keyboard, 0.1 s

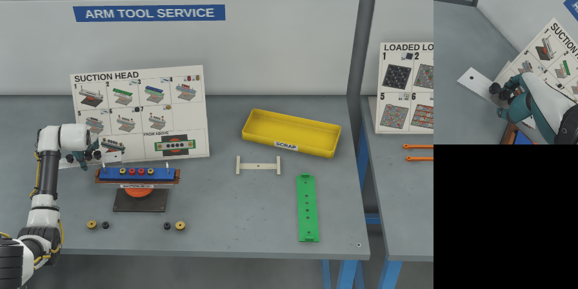R -470 1279 1241, 0 100 -1, -15 1 99, 38, tips 15 21 124, 23 74 125, 6 74 125, -10 42 56, -22 42 51. Base. Camera 1379, -3 70 71, 100 5 0

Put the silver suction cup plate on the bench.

> a10 f16 s4 q1 x15
